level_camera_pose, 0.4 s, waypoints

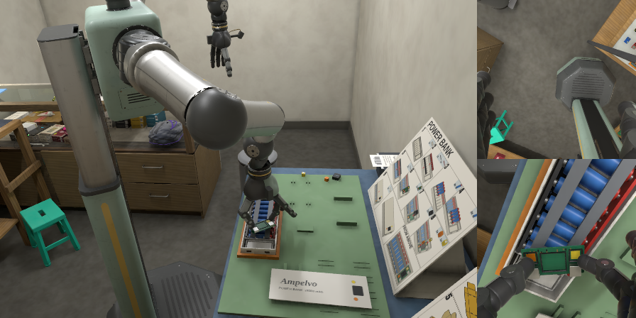R 18 666 812, 0 100 0, 91 0 42, 44, tips 0 -32 145, 23 77 145, 0 29 146, -23 88 141. L -90 433 1477, 0 100 0, 34 0 -94, 126, tips 0 76 145, 23 -74 147, 0 -74 147, -23 -74 147. Base. Camera 735, -3 50 87, 100 7 0
R505666453500600500591500542044t500500500i500500500m500500500r500500500 L477608619500600500534500406126t500500500i500500500m500500500r500500500 B500500500

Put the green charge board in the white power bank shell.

R502668442500600500600500491029t500504499m500492498r500501499 L478608619
